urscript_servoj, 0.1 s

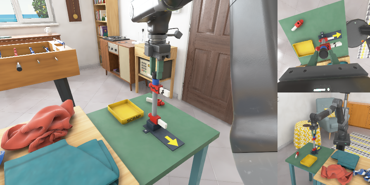R joints 34 36 66 0 79 85, 485 -361 267, 0 0 -100, -88 48 0, 38. Torso joints 411. Base. Camera 183 185 493, 52 -73 -44, -82 -58 -1
servoj([0.5856, 0.6208, 1.1462, -0.0018, 1.3770, 1.4883])
rq_move(166)
set_torso([0.411])
set_base([0.000, 0.000, 0.0000])

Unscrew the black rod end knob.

servoj([0.5866, 0.6214, 1.1447, 0.0007, 1.3796, 1.9714])
set_base([0.000, 0.000, 0.0001])
